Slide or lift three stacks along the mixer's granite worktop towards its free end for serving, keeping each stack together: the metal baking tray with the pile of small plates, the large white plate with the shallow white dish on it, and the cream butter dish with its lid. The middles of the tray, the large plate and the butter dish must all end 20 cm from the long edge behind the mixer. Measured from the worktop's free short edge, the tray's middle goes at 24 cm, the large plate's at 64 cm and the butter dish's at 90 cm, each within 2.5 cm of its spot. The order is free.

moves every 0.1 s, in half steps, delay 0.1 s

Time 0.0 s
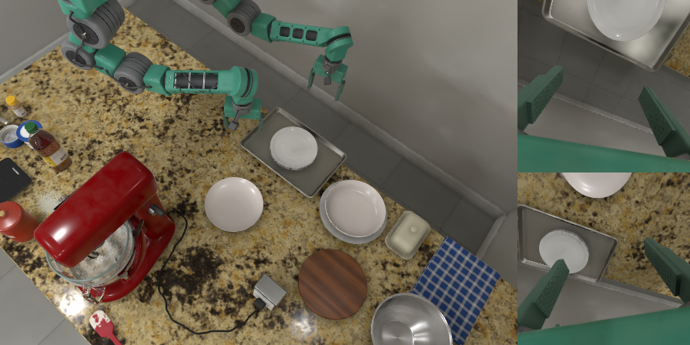C563 R504783433504600505400503508104e416748459 L579799488499600493413503549104e501759539

hold
B499500498
B498502493
B496504486
B494506478
B491508470
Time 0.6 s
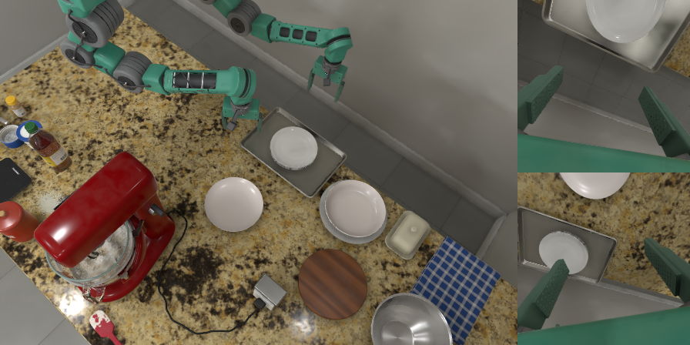C563 R502783433504600505401503510104e415748460 L579799486499600493414503550104e502759539

B489510463
B488511456
B486513449
B485515443
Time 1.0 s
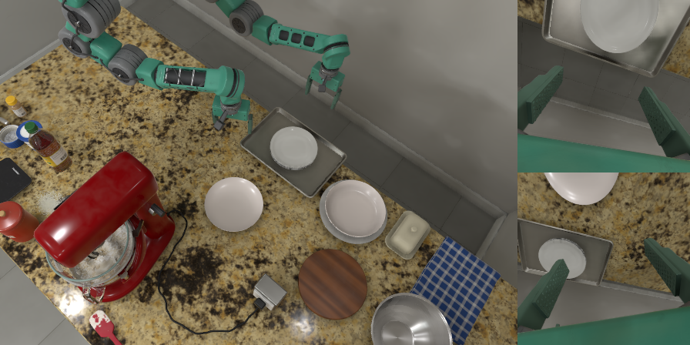C563 R495783433504600505402503518104e409748468 L575799479498600493418503557104e504759538

B483517438
B481518433
B480519428
B479520425
